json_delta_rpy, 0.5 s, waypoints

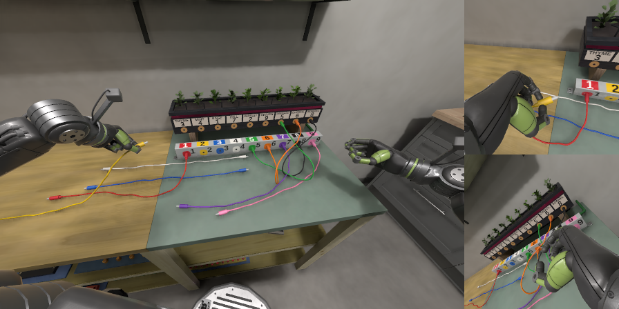R 531 -260 182, -2 98 -21, 100 1 -1, 9, tips 17 30 106, 18 65 108, 6 43 74, -9 40 66, -21 39 59. L 422 393 175, 30 -33 -89, -60 -80 9, 2, tips 18 -34 107, 18 -58 107, 7 -45 64, -10 -43 56, -22 -42 51. Base. Camera 103 18 504, 72 14 -68, 20 -98 0

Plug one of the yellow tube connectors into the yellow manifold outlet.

{"right": {"position": {"x": -0.3, "y": -2.2, "z": -0.1}, "rotation": {"roll": 0.1, "pitch": 0.0, "yaw": 0.0}, "thumb": {"thumb_x": -0.3, "thumb_y": -0.2, "thumb_z": -0.1}, "index": {"index_x": -0.2, "index_y": -0.3, "index_z": -0.1}, "middle": {"middle_x": 0.0, "middle_y": 0.2, "middle_z": -0.5}, "ring": {"ring_x": -0.1, "ring_y": 0.2, "ring_z": -0.6}, "little": {"little_x": -0.2, "little_y": 0.5, "little_z": -0.1}}, "left": {"position": {"x": -0.5, "y": -1.4, "z": 0.7}, "rotation": {"roll": 0.1, "pitch": 0.0, "yaw": 0.0}, "grip": 0.00, "thumb": {"thumb_x": 0.6, "thumb_y": -3.8, "thumb_z": -1.5}, "index": {"index_x": 0.5, "index_y": 4.1, "index_z": -2.0}, "middle": {"middle_x": 0.0, "middle_y": 0.2, "middle_z": -0.2}, "ring": {"ring_x": -0.1, "ring_y": -0.3, "ring_z": -0.2}, "little": {"little_x": 0.4, "little_y": 0.0, "little_z": 0.0}}, "base": {"forward": 11.0, "left": -61.9, "turn_left": 11.0}}
